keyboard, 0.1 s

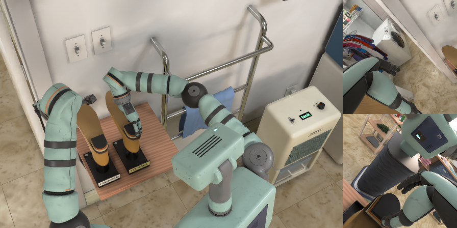R -93 1293 927, 2 100 -1, 50 -2 -86, 60, tips 12 3 104, 18 75 106, 3 75 105. L -277 908 659, 0 100 0, 73 0 -68, 81, tips 13 10 103, 18 -89 104, 3 -90 105. Base. Camera 1559, 3 79 61, 100 -4 0

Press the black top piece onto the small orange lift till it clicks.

R> d11 r11 s11 z21 thumb 0 -3 0 index 0 2 0 middle 0 3 0
